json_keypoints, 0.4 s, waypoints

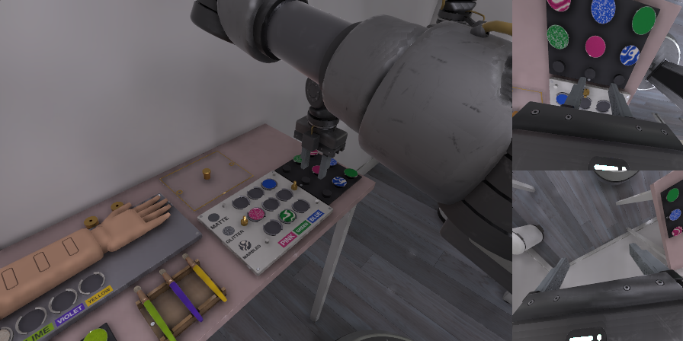R 506 -279 229, 0 0 -100, 0 100 0, 110. L 467 100 63, 1 0 -100, -96 -29 -1, 43. Base. Camera 20 497 521, 69 -36 -63, -45 -89 2
{"right": {"points": [506.1, -279.3, 348.9, 505.8, -344.3, 228.9, 505.9, -214.3, 228.9]}, "left": {"points": [466.5, 99.6, 183.1, 437.2, 90.6, 62.9, 497.0, 109.0, 63.2]}, "base": [0.0, 0.0, 0.000]}

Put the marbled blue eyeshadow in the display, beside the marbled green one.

{"right": {"points": [505.8, -279.1, 349.1, 505.7, -344.1, 229.1, 505.7, -214.1, 229.1]}, "left": {"points": [438.2, 36.1, 170.1, 408.8, 26.7, 50.0, 468.5, 45.1, 50.2]}, "base": [0.2, 0.0, 0.000]}
